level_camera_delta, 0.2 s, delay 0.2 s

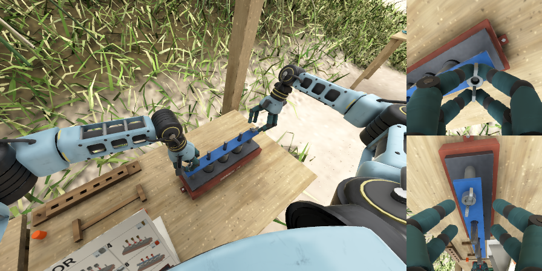R 240 472 451, -33 93 -18, 48 0 -88, 44, tips 18 -30 131, 19 30 131, -19 30 131, -19 -30 131. L -51 492 267, 19 98 3, -98 20 -7, 0, tips 19 9 130, 19 -5 130, -19 -7 130, -19 7 131. Base. Camera 676, 0 77 64, 100 0 0

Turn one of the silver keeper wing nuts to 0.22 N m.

R502496497490489517501t500499500i500501500m500501500r500500500 L500500499500500500500t500482490i499530478m499527482r499473482 B500500500
